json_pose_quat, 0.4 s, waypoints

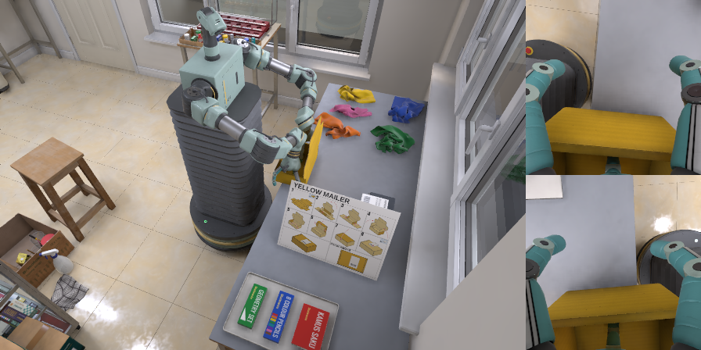R 436 -168 797, -3 -39 -92, -83 52 -20, 134, tips 0 -69 147, 49 28 147, -86 50 136. L 428 141 786, -4 34 -94, 80 58 17, 142, tips 0 78 147, 60 -35 147, -95 -55 130. Base. Camera 752 -1170 2036, -27 61 -75, 93 37 -3
{"right": {"position": [0.436, -0.168, 0.797], "rotation": [0.106, 0.461, -0.864, 0.170], "gripper": 0.134, "thumb": [0.000, -0.069, 0.147], "index": [0.049, 0.028, 0.147], "middle": [-0.086, 0.050, 0.136]}, "left": {"position": [0.428, 0.141, 0.786], "rotation": [0.097, -0.437, -0.882, -0.145], "gripper": 0.142, "thumb": [0.000, 0.078, 0.147], "index": [0.060, -0.035, 0.147], "middle": [-0.095, -0.055, 0.130]}, "base": [0.000, 0.000, 0.000]}

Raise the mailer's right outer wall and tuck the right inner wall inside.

{"right": {"position": [0.438, -0.157, 0.789], "rotation": [0.100, 0.470, -0.861, 0.166], "gripper": 0.128, "thumb": [0.000, -0.062, 0.147], "index": [0.048, 0.028, 0.147], "middle": [-0.085, 0.049, 0.137]}, "left": {"position": [0.430, 0.141, 0.789], "rotation": [0.101, -0.437, -0.881, -0.153], "thumb": [0.000, 0.077, 0.147], "index": [0.054, -0.031, 0.147], "middle": [-0.096, -0.056, 0.128]}, "base": [0.000, 0.000, 0.001]}
